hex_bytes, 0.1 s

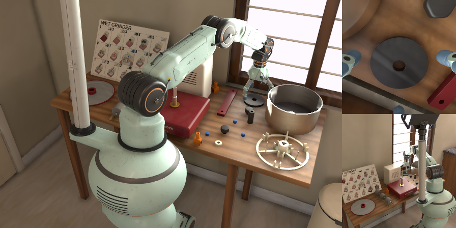R 387 926 1369, 1 100 0, -90 1 44, 112, tips 0 -64 147, 55 32 147, -56 32 147. Base. Camera 979, -1 61 79, 100 2 0

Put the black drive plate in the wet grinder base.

8037FD86180080080036E800800800800800800800800800800800800
